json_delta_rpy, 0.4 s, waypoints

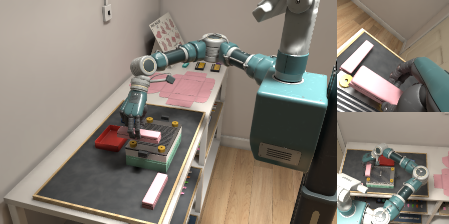R 486 39 157, -1 0 -100, -14 99 0, 31, tips 15 24 124, 24 70 125, 7 70 125, -10 41 57, -22 42 51. Base. Camera 20 855 743, 35 -81 -48, -91 -41 2

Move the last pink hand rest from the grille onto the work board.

{"arm": {"position": {"x": 96.7, "y": 23.9, "z": -4.3}, "rotation": {"roll": 0.1, "pitch": 0.0, "yaw": -0.5}, "grip": 0.16, "thumb": {"thumb_x": 2.0, "thumb_y": 21.5, "thumb_z": -6.4}, "index": {"index_x": -1.4, "index_y": -11.7, "index_z": -3.0}, "middle": {"middle_x": -0.9, "middle_y": -10.8, "middle_z": -3.7}, "ring": {"ring_x": -0.5, "ring_y": 0.5, "ring_z": -0.4}, "little": {"little_x": 0.2, "little_y": 0.0, "little_z": -0.2}}, "base": {"forward": -0.2, "left": -0.2, "turn_left": 0.0}}
